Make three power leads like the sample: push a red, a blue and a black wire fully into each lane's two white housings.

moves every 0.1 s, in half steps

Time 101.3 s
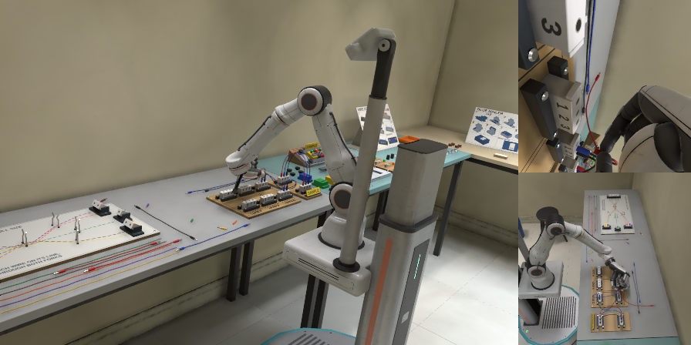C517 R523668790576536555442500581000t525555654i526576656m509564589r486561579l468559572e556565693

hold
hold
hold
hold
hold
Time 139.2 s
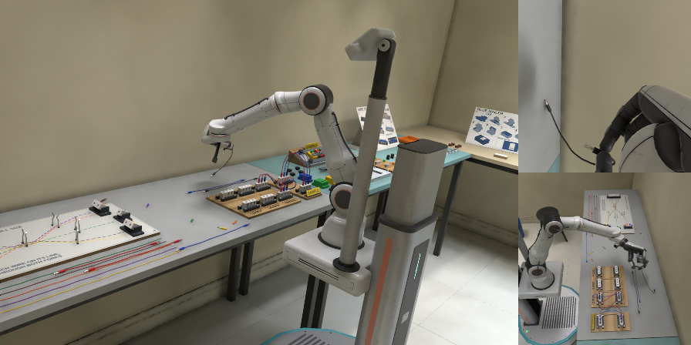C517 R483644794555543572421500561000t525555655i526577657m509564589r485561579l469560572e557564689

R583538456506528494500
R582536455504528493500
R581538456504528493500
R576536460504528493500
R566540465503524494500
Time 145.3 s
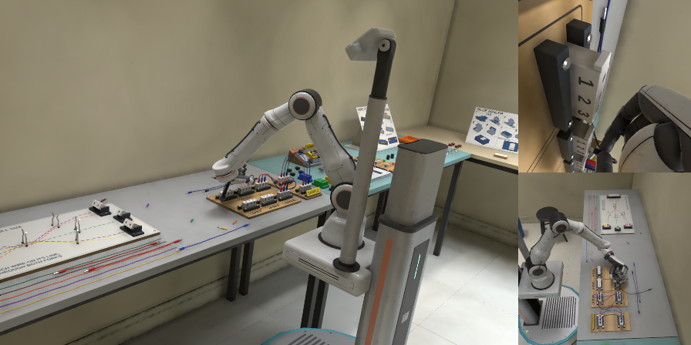C517 R511673776575536555441500581000t524555655i526576657m509564589r485561580l469559573e548569689

R503506497t504519490i504483490
R503506497t504521488i504481488
R503506497t505523486i505479486
R503508497t505523485i505478485
R503510497
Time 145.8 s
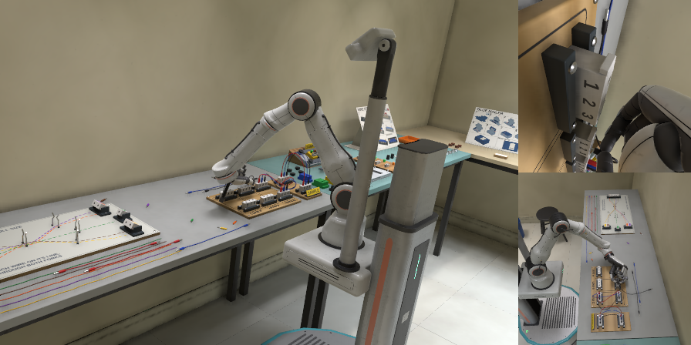C517 R511674776575536555441500581000t524556655i526577657m509564589r485561579l468559572e547570689

R503514497
R504514496
R504514496
R504514496
Rt505522486i505477484
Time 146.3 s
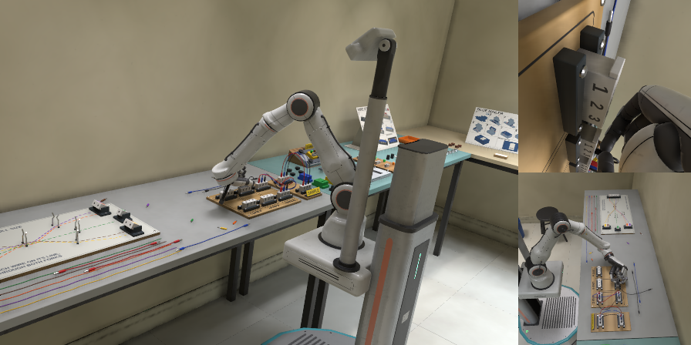C517 R510676776575536555441499581000t522556654i526577657m509564589r485561579l468559572e546570689

hold
hold
R504508499
R504502499
R503498500
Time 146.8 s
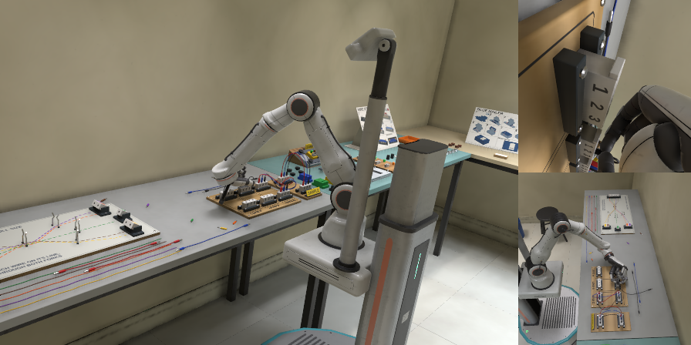C517 R510676776575536555441499581000t522556654i526577657m509564589r485561579l468559572e546570689

R503494500
hold
R501494499
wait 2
R503498500
hold
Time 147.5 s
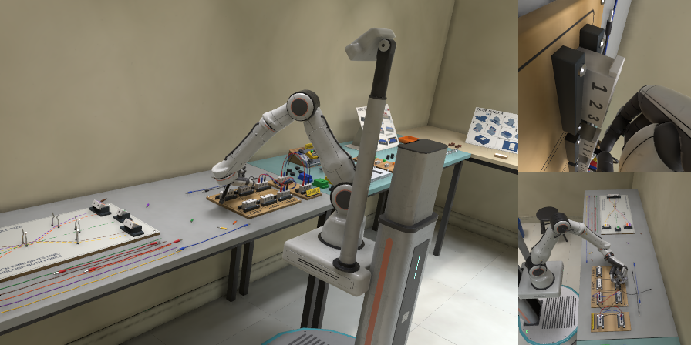C517 R511675776575536555441500581000t523556654i527577657m509564589r485561579l468559572e547570689

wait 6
Rt503516491i503483490
R501496499t501505498i501495498
R500496497t500499500i500501500
Rt499498500
Rt499498500i499502500
Rt500497500i500503500
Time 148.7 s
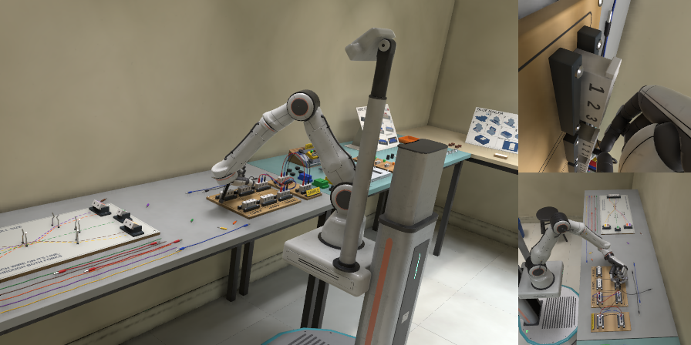C517 R510675776575536555441500581000t523554655i527578657m509564589r485561579l468559572e547570689

Rt500494500i499508500m500499503r500499502l500499502
Rt501493500i499508499m500498509r500499505l501498505
Rm500497511r500498505
Rm500499510r500498509l502498507
Rm500500507r500499506l501500505
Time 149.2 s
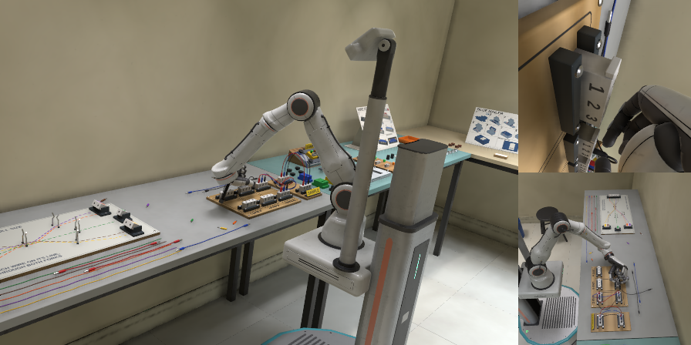C517 R510675776575536555441500581006t524547655i525587657m509561600r486558586l469556578e547570689

Rm500500503r500500505l501500504
Ri500499500m500500503r500500503l500500502
R500498497r500500503l500500502
R496496496l500500502
R490490490r500499502l501500502
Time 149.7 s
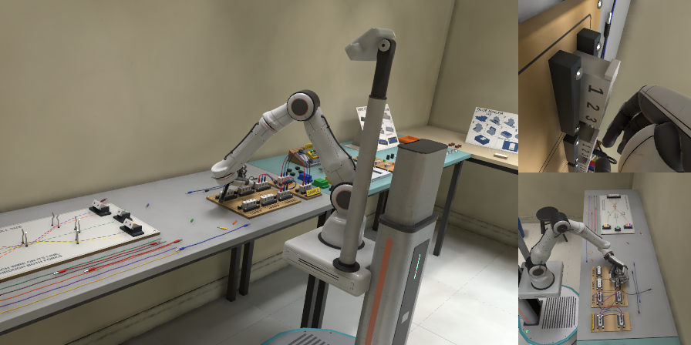C517 R510675775575536555441500581006t524547655i525587657m509561605r486558592l469556583e546570689

R486484486
R479472482l501499501
R475464483500502503500
R473464493497506506500
R476472504493510510500
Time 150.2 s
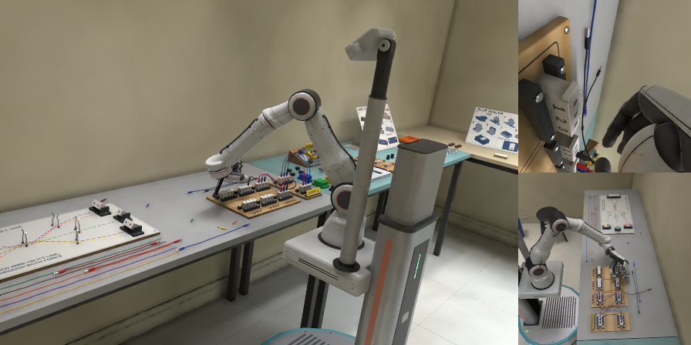C517 R503668772576538553442500582006t524547655i525587657m509561605r486557594l470555584e547569686

R479486521490514518500
R482498533487520524500
R485504538486522525500
R483504540486520525500
R486502540487520527500
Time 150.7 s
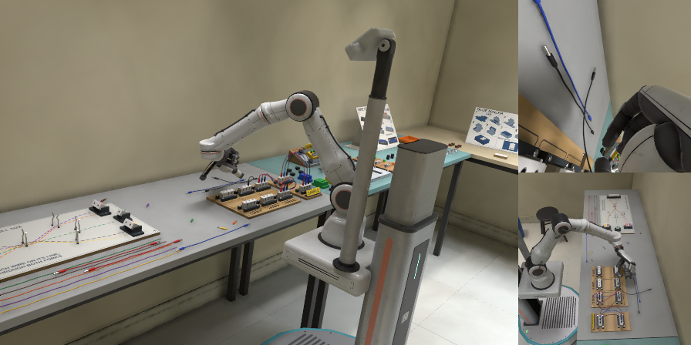C517 R498668779574558534458500591006t524547655i525587657m509561605r486557594l470555584e546571692

R486502540489520528500
R486502540492522528500
R486500540493522530500
R487500541494522531500
R487498541494520531500
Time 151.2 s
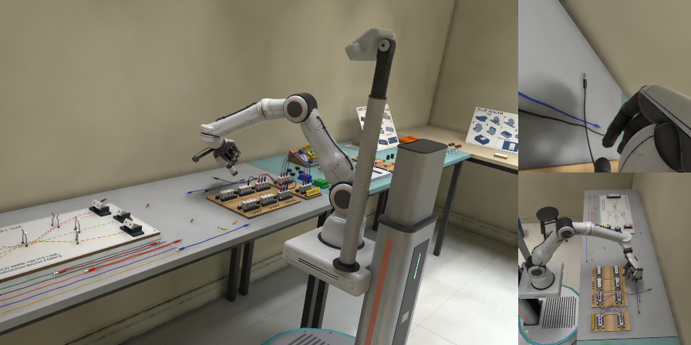C517 R493670789561578514478499598006t524547655i525587657m509561605r486557594l470555584e546574699

R487500541496520530500
R487502538496520530500
R487502538497522531500
R489500537500522531500
R490502538501522530500
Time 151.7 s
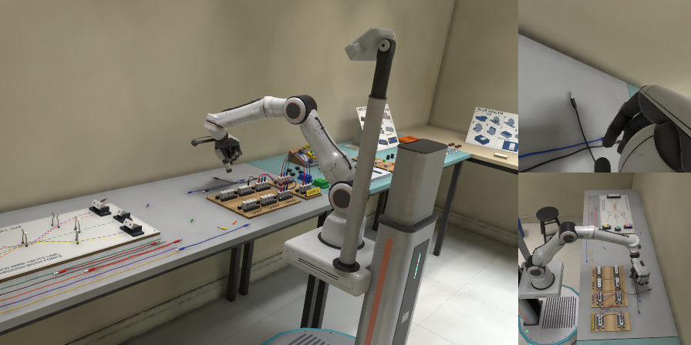C517 R487672799538592501498500600006t524547655i525587657m509561605r486557594l470555584e546577706

R489502537501520530500
R489502537503520531500
R490502535503522531500
R490506533504522530500
R492512531506520528500
